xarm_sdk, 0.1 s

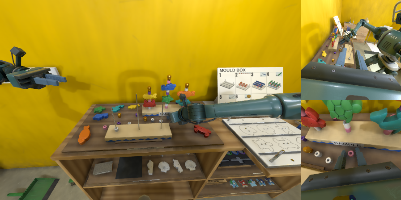R 558 -148 29, 69 24 -68, 34 -94 2, 29. L 509 332 272, -10 -98 -15, -99 11 0, 27. Base. Camera 119 -5 410, 86 -4 -52, -5 -100 0
right.set_servo_cartesian([557.8, -148.3, 29.3, 178.4, -47.1, 21.0])
right.set_gripper_position(226)
left.set_servo_cartesian([508.6, 332.3, 271.9, -178.7, -81.2, -97.4])
left.set_gripper_position(211)
base.move(0.0, 0.0, 0.0)

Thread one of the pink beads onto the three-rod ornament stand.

right.set_servo_cartesian([557.9, -148.3, 29.5, 178.4, -47.1, 21.0])
right.set_gripper_position(204)
base.move(-0.2, -0.3, 0.0)
